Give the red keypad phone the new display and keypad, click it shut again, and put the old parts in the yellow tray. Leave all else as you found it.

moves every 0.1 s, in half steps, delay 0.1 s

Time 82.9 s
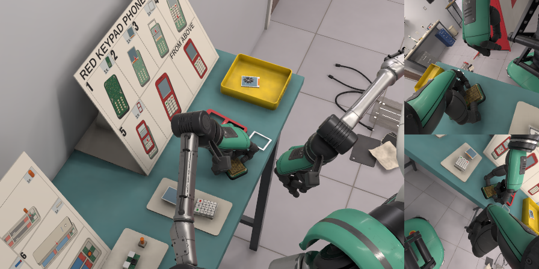C552 R560788438524596488413527542000t521544580i517548625m506544574r490540566l478538560e630732495 L527790456500600500413500451020t517478606i517428607m506457574r490460566l479461560e503766368

Lt500497500i500502500
Lt500495500i500505500
hold
Lt500501500i500501500
Lt500499499i500502499m500500499r500500499l500500499
Lt501497498i501503498m500500497r500500497l500500498
Ll500500497
Lt500496499i500504499m500500497r500500497
Lt500495499i500505499m500500497r500500497l501500497
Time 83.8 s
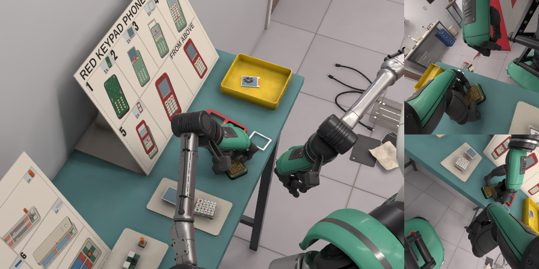C552 R559788438524596488413527542000t521544580i517548625m506544574r490540566l478538560e630732495 L527790456500600500413500451018t517476606i517430607m506457571r490460563l479461557e503766368

Lm500500497r500500497
Lt500494498i501506498m500500497r500500497l501499498
Lt500493498m500500497r500499497l500499498
hold
L500498498m500500497r500499498l500499498
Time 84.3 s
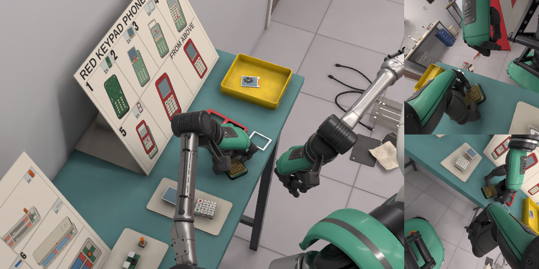C552 R560788438524596488413527542000t521544580i517548625m506544574r490540566l478538560e630732495 L527790456500600500413500451018t517476606i517431607m506456566r490460559l479460553e503766368

L500492498
L500478500
L502458502t501493498m500499498r500499498l500499499
L509450515500498500500
L519452541500490500500
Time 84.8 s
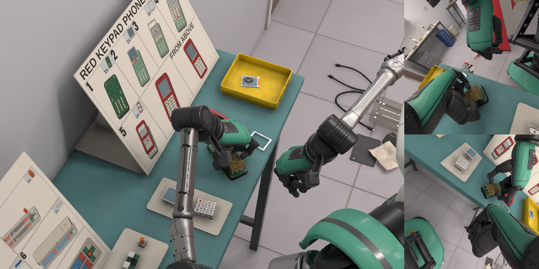C552 R559788438524596488413527542000t521544580i517548625m506544574r490540566l478538560e629732495 L527783457500600500413500450018t517476607i517431607m506456563r490458556l478459552e502764371

L526466562500480500500r499498499
L531482572500472500500
L531496574502466500500
L531498574502462500500
L531500572502462500500
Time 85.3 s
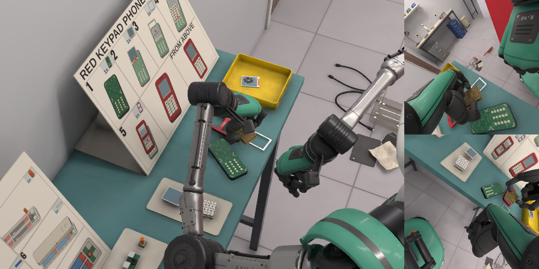C552 R560788439524596488413527542000t521544580i517548625m506544574r490540566l478538560e629732495 L534779473500600499425500434018t517476607i517431607m506455563r490457556l478458551e505763382

L531500572502462502500
L531500572502462502500
L533500572502462502500
L533500574502462500500
L531500574502462500500
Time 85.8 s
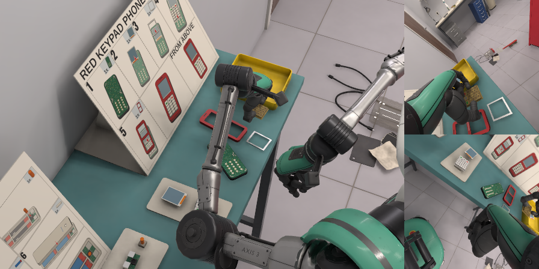C552 R560788438524596488413527542000t521544580i517548625m506544574r490540566l478538560e629732495 L543779493501600499453500411018t517476607i517431607m506455563r490457556l478458551e512762397

L531500572502462502500
L531500572502462502500
L531500572502462502500
L529502570502462500500
L526506560502470500500
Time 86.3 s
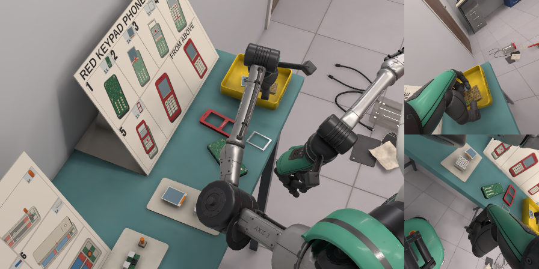C552 R560788438524596488413527542000t521544580i517548625m506544574r490540566l478538560e629732495 L550779511501600500484500401018t517476607i517431607m506455563r490457556l478458551e522758411

L519514543502484502500
L510516523500494502500
L503510510
hold
L500498500502500500500
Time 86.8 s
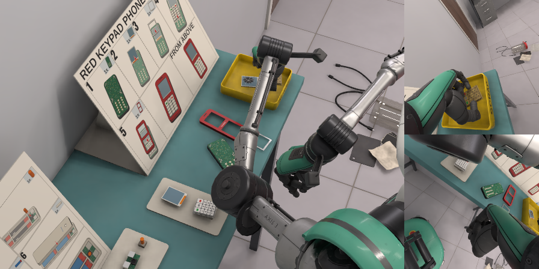C552 R560788438524596488413527542000t521544580i517548625m506544574r490540566l478538560e629732495 L553781517500600499492499400018t517476607i517431607m506455563r490457556l478458551e527756415

hold
L500502500
L500510500e496500498
L498522502500498502500e496504496
L498530502e498510494
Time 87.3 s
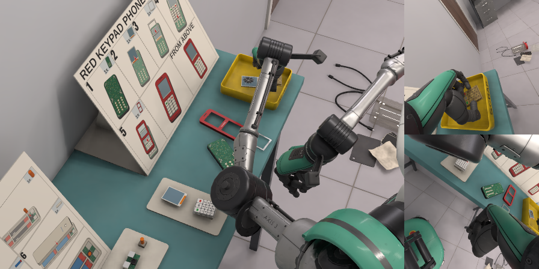C552 R560788438524596488413527542000t521544580i517548625m506544574r490540566l478538560e629732495 L553783517500600500492500400018t517476607i517431607m506455563r490457556l478458551e526757415

L498534500e502514494
L500532500
L500528500
L500520500
L500512500
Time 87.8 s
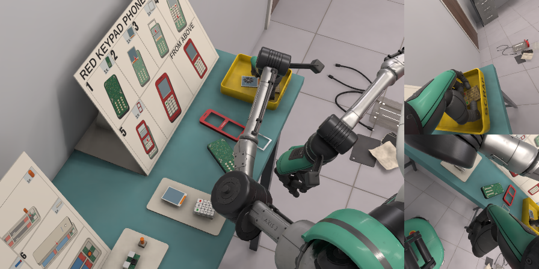C552 R560788438524596488413527542000t521544580i517548625m506544574r490540566l478538560e629732495 L553790518500600500492500400018t517476607i517431607m506455563r490457556l478458551e527759414

L500506500
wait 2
L500504500t500497499i501503499
L500502500t500500501i500501500
L500498500t500501500i500499500
L500492498t500502500i500498500
L500470498t500502500i500498500
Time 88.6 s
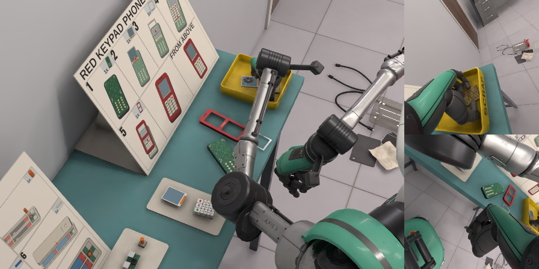C552 R560788439524596488413527542000t521544580i517548625m506544574r490540566l478538560e629732495 L553790518500600500492500400019t517477606i517430607m506455563r490457556l478458551e527760414

L495450492m500501502r500501502l500501501
L478448467m500501506r500502504
L456460437m500502507r501503505l501502505
L438478416i500499500m500501507r500501506l500501504
L434490408500502498500i499499500m500500505l500501503
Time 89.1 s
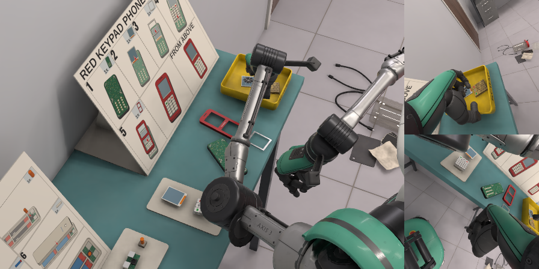C552 R560788439524596488413527542000t521544580i517548625m506544574r490540566l478538560e630732495 L545780507499600501493501400020t517478607i517428607m506458570r490460561l478460555e518760406

L433498406500510498500m500499504r500500504l500500502
L436500408498516500500r500500502e444510412
L436500408498518500500r500500502l501500502
L433500406498518498500
L431500406498518498500l500500502
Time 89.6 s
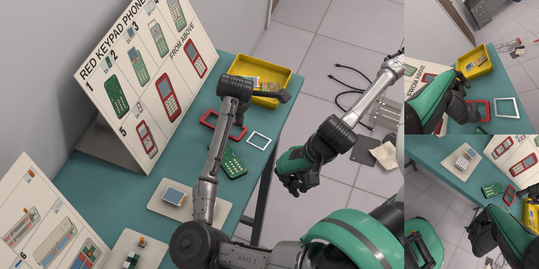C552 R560788439524596488413527542000t521544580i517548625m506544574r490540566l478538560e630732495 L528780484500600502481502402021t517478607i517427607m506457574r490459566l479461558e505763383

L433500406498518500500
L435500406498518500500l500500501
L435500406498520498500
L433500406498520498500
L434500408498518498500
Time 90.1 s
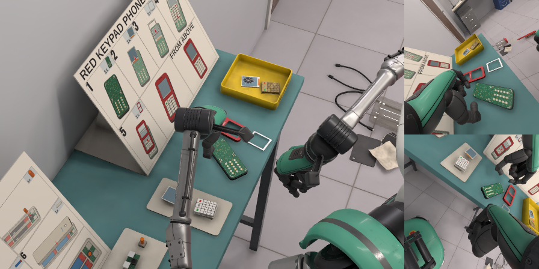C552 R560788438524596488413527542000t521544580i517548625m506544574r490540566l478538560e630732495 L512780461500600501466501406021t517478607i517427607m506457574r490459566l478461559e499761360

L434500408498518500500
L434500408498518500500
L440504416498512500500
L449510429498506498500
L467520452
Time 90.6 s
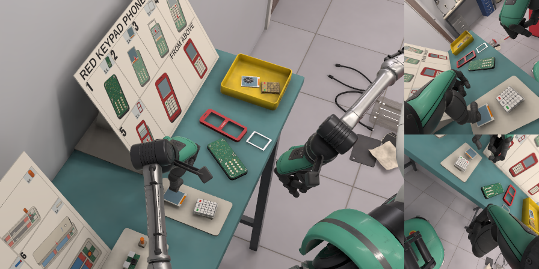C552 R559788438524596488413527542000t521544580i517548625m506544574r490540566l478538560e630732495 L496781439500600501455501410021t517478607i517427607m506457574r490459566l478461559e499754340

L480526475
L493520490
L498510498
hold
L500500500
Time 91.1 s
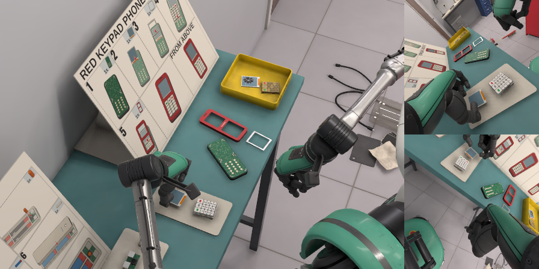C552 R560788438524596488413527542000t521544580i517548625m506544574r490540566l478538560e629732495 L494785436501600500455500411021t517478607i517427607m506457574r490459566l478461559e500753337

hold
L500500494500502500500
L499502486500504502500
L499504484
L499506490
L500508498
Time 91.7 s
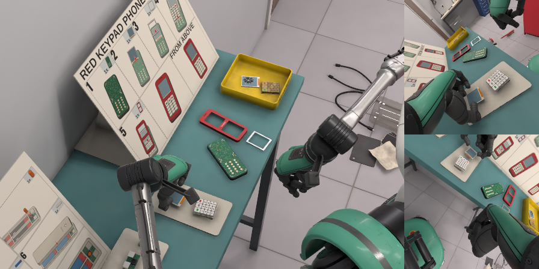C552 R560788438524596488413527542000t521544580i517548625m506544574r490540566l478538560e629732495 L494786434500600500454500411021t517478607i517427607m506457574r490459566l478461559e500752334

L500514500
L500514500
L500512500
L500506500
hold
